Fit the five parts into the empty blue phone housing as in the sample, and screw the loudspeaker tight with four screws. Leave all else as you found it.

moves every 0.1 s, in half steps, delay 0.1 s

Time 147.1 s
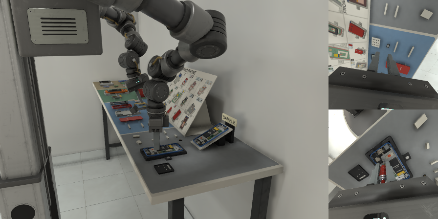C516 R495597457500600500505500600015e532496419 L480574535532594515410535475022e451479584

R498500499500520500500
R498500499500512500500
hold
hold
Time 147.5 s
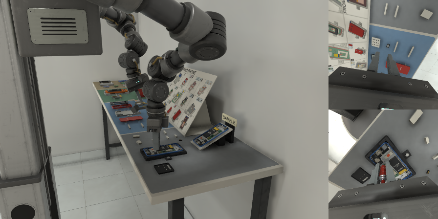C516 R495597457500600500514500599015e532497418 L480574535532594515410535475022e451479584

hold
hold
R500500500500454500500
R501500498500416500500
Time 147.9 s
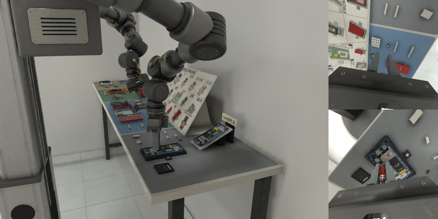C516 R495597457500600500506500600015e532496419 L480574535532594515410535475022e451479584

R501500498500434500500
R500500500500482500500
R500500500500512500500
R500500500500520500500
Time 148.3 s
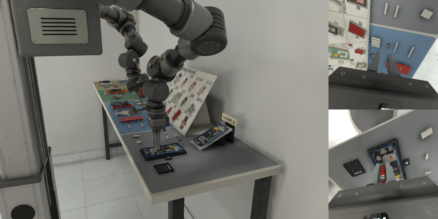C516 R495597457500600500481500598015e532494420 L480574535532594515410535475022e451479584

R500500500500522500500
R500500500500522500500
R500500500500520500500
R500500500500520500500
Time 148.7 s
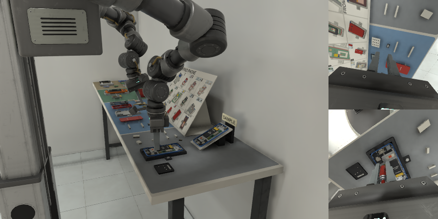C516 R495597457500600500495500600015e532495420 L480574535532594515410535475022e451479584

R500500500500520500500
R500500500500522500500
R500500500500520500500
R498500499500520500500
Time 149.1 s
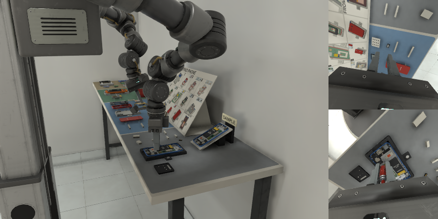C516 R495597457500600500509500600015e531497419 L480574535532594515410535475022e451479584

R498500499500520500500
R501500498500520500500
hold
hold
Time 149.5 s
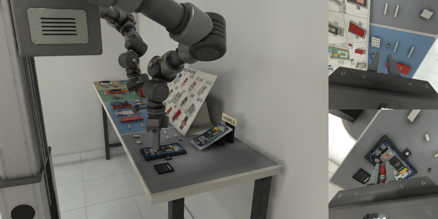C516 R496597457500600500521500598015e532498418 L480574535532594515410535475022e451479584

hold
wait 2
R498500499500470500500
R498498499500438500500
R500498500500420500500
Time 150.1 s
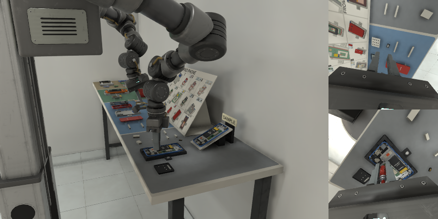C516 R495597457500600500509500600015e532496419 L480574535532594515410535475022e451479584

R500500500500424500500
R500502500500450500500
R500502500500488500500
R500502500500546500500
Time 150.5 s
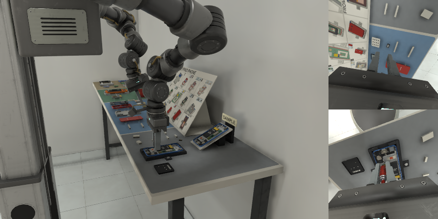C516 R495597457500600500467500594015e531493421 L480574535532594515410535475022e451479584

R500502500500596500500
R500502500502624501500
R500502500502632501500
R500502500502632501500
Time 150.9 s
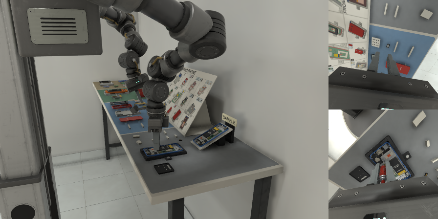C516 R495597457500600500529500596015e532499417 L480574535532594515410535475022e451479584

R500502500500632500500
R500502500500632500500e493528484
R500502500500632500500e495520490
R500502500500632500500e498506499
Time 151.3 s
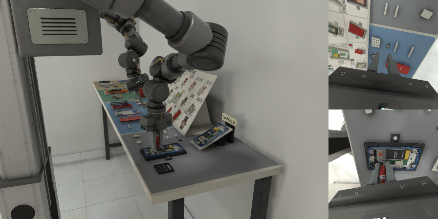C516 R495597457500600500593500538015e530505413 L480574535532594515410535475022e451479584

R500502500500632500500e500502500
R500502500501634498500e499500502
R500502500501634498500e499500502
R500502500500632500500e498504499
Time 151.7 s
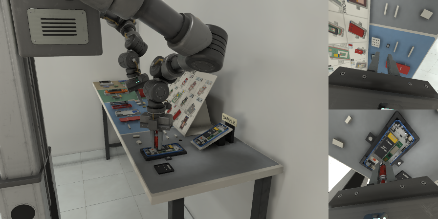C516 R496597457500600500587500451015e530505414 L480574535532594515410535475022e451479584

R500502500502632501500e500500500
R500502500502632501500e499502497
R498502499500630500500e500500500
R498502499500632500500e499502502
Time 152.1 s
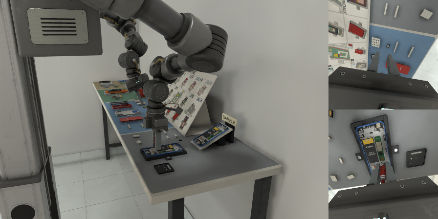C516 R496597457500600500517500402015e530505413 L480574535532594515410535475022e451479584

R498502499500634500500e500502500
R500502500502632501500e500498500
R500502500502632501500e499504497
R500502500500630500500e500500500
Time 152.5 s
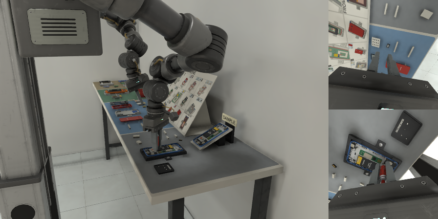C516 R496597457500600500434500425015e530505413 L480574535532594515410535475022e451479584

R500502500500630500500e498504499
R500502500500632500500e500500500
R500502500502632501500e501498498
R499502497502632501500e499502497
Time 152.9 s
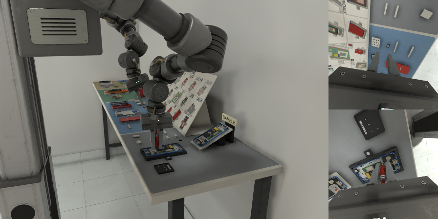C516 R495597457500600500400500504015e530505414 L480574535532594515410535475022e451479584

R499502497500624500500 L500500500
R501502498500582500500
hold
R500502500
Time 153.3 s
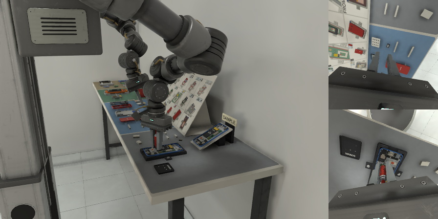C516 R495597457500600500426500567015e530507412 L480574535532594515410535474022e451479584

R500502500500500500500
hold
R500500500
R500496500
R501492498500472500500
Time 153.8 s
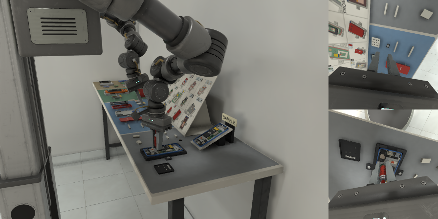C516 R495597457500600500427500568015e530507412 L480574535532594515410535474022e451479584

R501490494500426500500e514472508
R502490489500390500500e516462512
R503488488500376500500e516458512
R505488484500372500500e515458509
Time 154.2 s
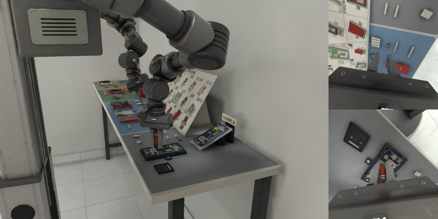C516 R496595456500600500401500512015e532501414 L480574535532594515410535475022e451479584

R506492478498372499500e515462507
R507496469498370499500e518462502
R510498461500372500500e518466494
R511498455499370502500e521474480
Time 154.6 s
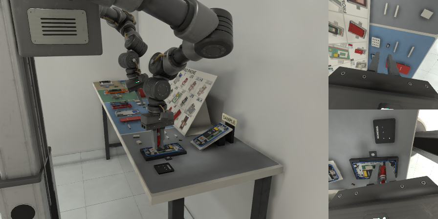C516 R497594450500600500427500432015e536494414 L480574536532594515410535475022e451479584

R512500453500372500500e521488470
R511502455500372500500e516486477
R509502463500372500500e512500472
R508504467498370499500e510502476
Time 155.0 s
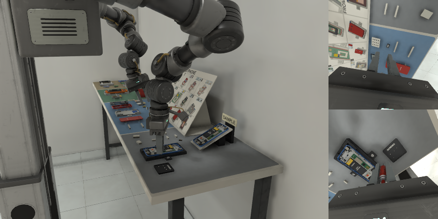C516 R500594442500600500506500400015e539491409 L480574535532594515410535475022e451479584

R506506471498372499500e509512470
R505506473500372500500e508506475
R504506479500372500500e507510474
R504506486500396500500e505506484
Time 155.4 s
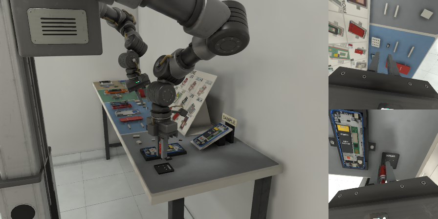C516 R501595437500600500580500440015e541493404 L480574535532594515410535475022e451479584

R500508493500442500500
R501508498
R501508498
R501506498
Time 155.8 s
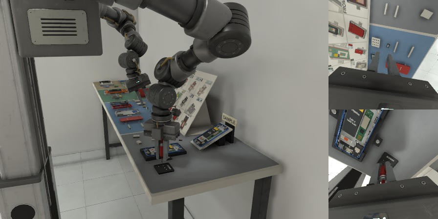C516 R501597436500600500592500462015e541494403 L480574536532594515410535475022e451479584

hold
hold
hold
hold
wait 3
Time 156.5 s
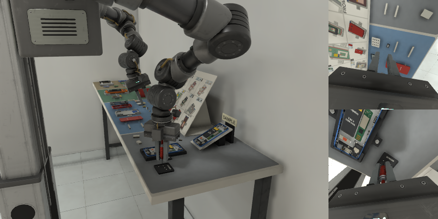C516 R501597436500600500592500462015e541494403 L480574535532594515410535475022e451479584

R501504503500494500500
R503508507500488500500
R501510506500488500500
R501508503500490500500e497512493
R497506501500492500500e496520488
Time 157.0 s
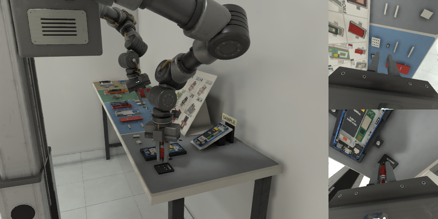C516 R501599436500600500595500468015e540495403 L480574535532594515410535475022e451479584

R500504500500494500500e497518486
R501502498500494500500
R501500498500492500500
R500500500500492500500
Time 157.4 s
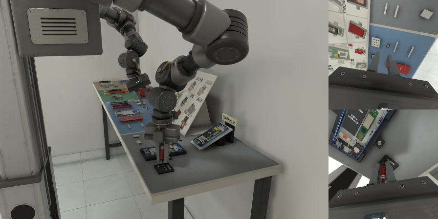C516 R501599436500600500596500472015e540498401 L480574535532594515410535475022e451479584

R499496502500492500500
R498482503
R490466508
R466468536
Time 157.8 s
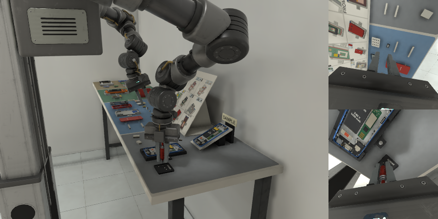C516 R501597437500600500597500476015e541495402 L480574535532594515410535474022e451479584

R441478562
R435496568
R446506558
R468514532
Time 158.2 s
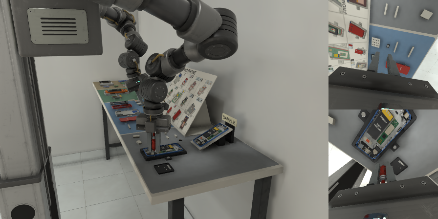C516 R491594448500600500597500476015e533497416 L480574536532594515410535475022e451479584

R488514512
R501510498
hold
hold
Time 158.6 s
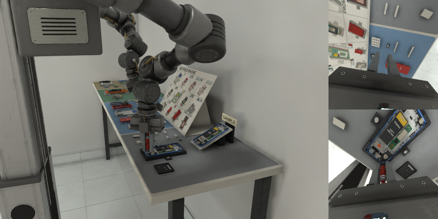C516 R488596450500600500597500476015e531499418 L480574535532594515410535475022e451479584

hold
hold
hold
hold
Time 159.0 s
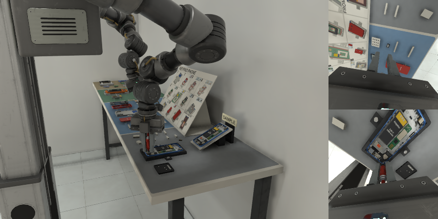C516 R488596450500600500597500476015e531499418 L480574536532594515410535475022e451479584

R500500500500456500500e500508496
R498500499500410500500e499506497
R498500499500384500500e499506497
R500500500500382500500e499498502
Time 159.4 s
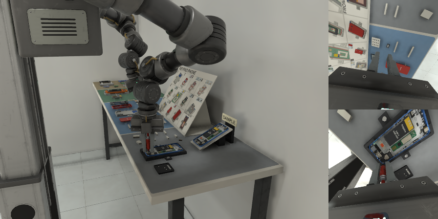C516 R488596450500600500599500514015e531500417 L480574535532594515410535475022e451479584

R500500500500382500500e499504497
R500500500500382500500e499498502
R499500497498382499500e499504497
R501498498498382499500
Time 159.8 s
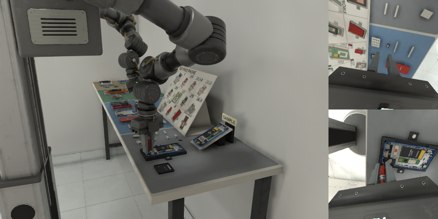C516 R488597450500600500559500581015e531500417 L480574535532594515410535475022e451479584

R500500500500382500500e501502498
R500500500500388500500
R498500499500426500500e500500500
hold
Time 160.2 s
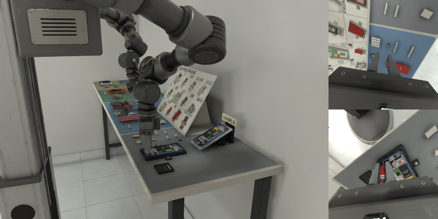C516 R488597450500600500486500599015e531499418 L480574535532594515410535474022e451479584

hold
R500500500500500500500
hold
hold
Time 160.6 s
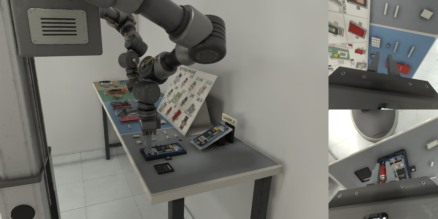C516 R488596450500600500480500598015e531499418 L480574535532594515410535475022e451479584

hold
R501500498500474500500
R500502500500452500500
R500502500500466500500
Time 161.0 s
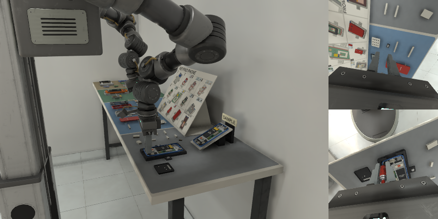C516 R488597450500600500470500595015e531498418 L480574535532594515410535475022e451479584

R500502500500496500500
R501500498500516500500
R501500498500520500500
R501500498500522500500
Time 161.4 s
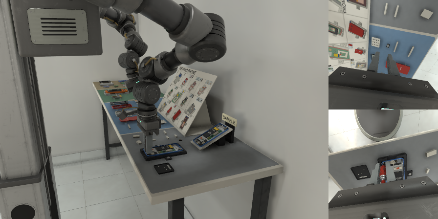C516 R488597450500600500466500594015e531498418 L480574535532594515410535475022e451479584

R500500500500522500500
R500500500500520500500
R499500502500520500500
R500500500500520500500
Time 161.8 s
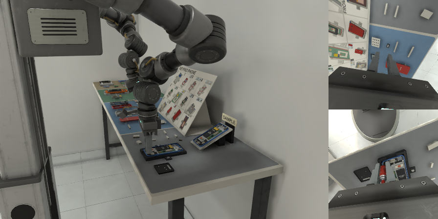C516 R488597450500600500480500598015e531499417 L480574535532594515410535475022e451479584

R498500499500520500500
R498500499500520500500
R498500499500520500500
R500500500500520500500
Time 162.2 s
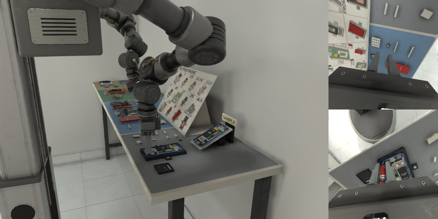C516 R488597450500600500494500600015e531500417 L480574535532594515410535475022e451479584

R500500500500520500500
hold
hold
hold
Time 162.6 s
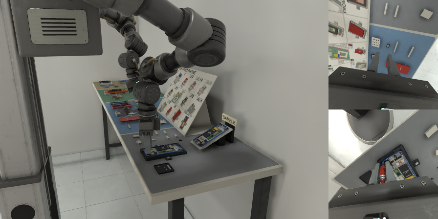C516 R488597450500600500505500600015e531501416 L480574535532594515410535475022e451479584

hold
hold
R500498500500454500500
R500496500500416500500
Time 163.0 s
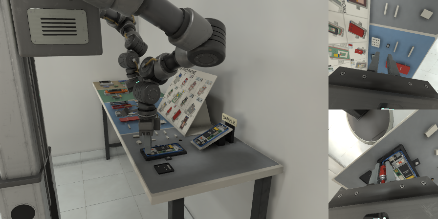C516 R488597450500600500503500600015e531500417 L480574535532594515410535475022e451479584

R500496500500426500500
hold
hold
R501502498
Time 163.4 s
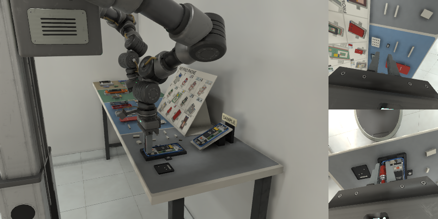C516 R488596450500600500464500593015e531498419 L480574536532594515410535475022e451479584

R501502498500508500500
R500502500500516500500
R500500500500520500500
R500500500500520500500
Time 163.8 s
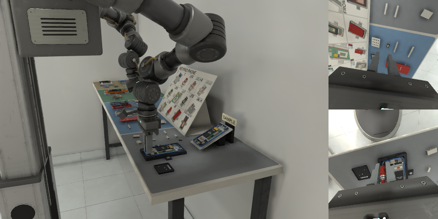C516 R488597450500600500470500595015e531499418 L480574535532594515410535475022e451479584

R500500500500520500500
R498500499500520500500
R498500499500520500500
R498500499500520500500
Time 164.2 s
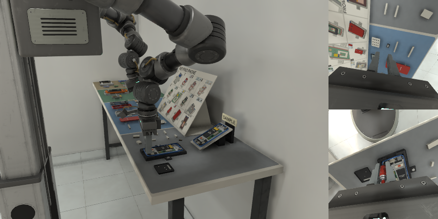C516 R488597450500600500483500599015e531500417 L480574535532594515410535475022e451479584

R500500500500520500500
R500500500500520500500
R500500500500520500500
R500500500500520500500
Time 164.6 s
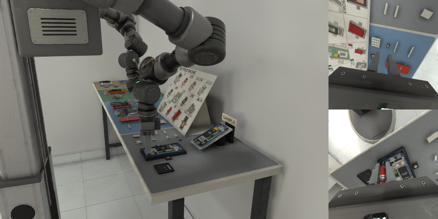C516 R488597450500600500497500600015e531501417 L480574535532594515410535475022e451479584

R500500500500520500500
R500500500500520500500
hold
R500500500500506500500
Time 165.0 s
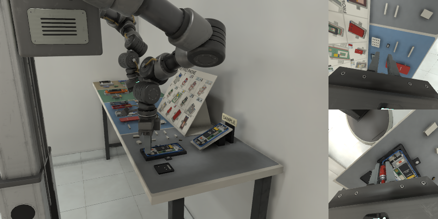C516 R488597450500600500511500599015e531502416 L480574535532594515410535475022e451479584

hold
hold
hold
R499500497500468500500
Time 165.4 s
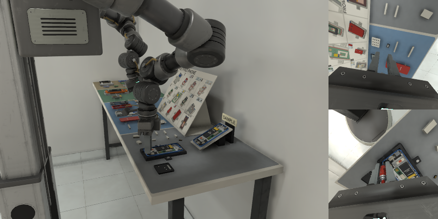C516 R488597450500600500512501599015e531502416 L480574535532594515410535475022e451479584

R499500497500438500500
R500500500500420500500
R500500500500424500500
R500500500500450500500
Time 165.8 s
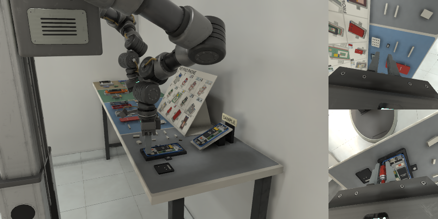C516 R488597450500600500472500596015e531498419 L480574535532594515410535475022e451479584

R500502500500488500500
R500502500500546500500
R500502500500594500500
R500502500502624501500
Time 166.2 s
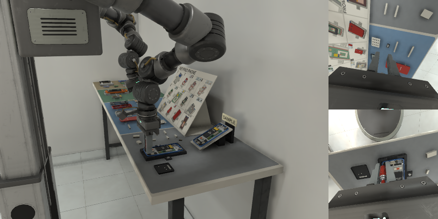C516 R488597450500600499476501597015e531500418 L480574535532594515410535475022e451479584

R500502500502632501500
R500502500502634501500
R500502500500632500500e497516489
R500502500500634500500e499508494
